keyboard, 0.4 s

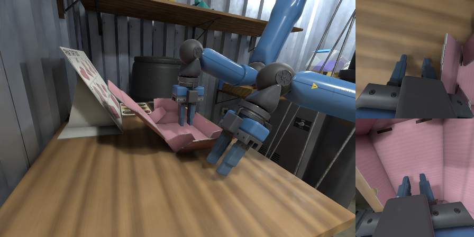R 40 194 540, 1 100 0, -94 0 -35, 22. L 109 217 329, -47 87 -17, -34 0 94, 35. Base. Camera 1068, 2 32 95, 100 -7 0

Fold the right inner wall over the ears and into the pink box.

L> a5 s2 k5 j14
